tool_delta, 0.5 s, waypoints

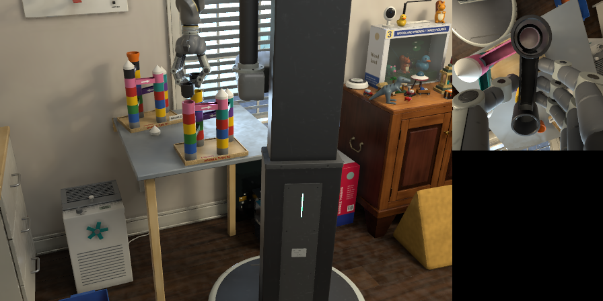R -135 508 1695, -2 99 -11, -99 0 16, 23, tips 0 -24 175, 30 23 178, 0 23 178, -30 22 178. Base. Camera 1526, -1 42 91, 100 1 0

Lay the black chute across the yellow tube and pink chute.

R498499515500500500485t500507498i500496499m500497499r500496499 B500500500
